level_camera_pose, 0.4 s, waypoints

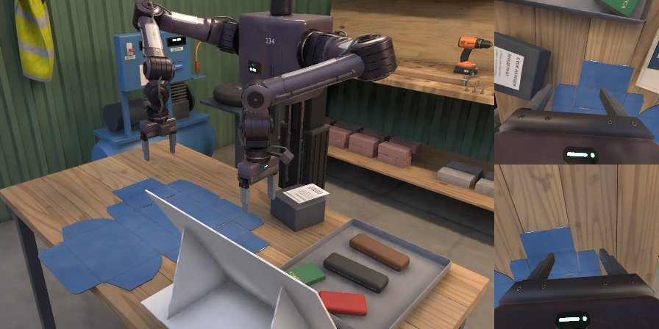R -288 559 1324, -3 100 4, 75 0 66, 88. L 36 559 999, 4 100 -4, -67 0 -74, 92. Base. Camera 666, 0 41 91, 100 -1 0
R428640581497600504575500566088 L509640500504600496433500426092 B500500500

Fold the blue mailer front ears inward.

R429655582497600503575500566032 L510655500503600496433500426032
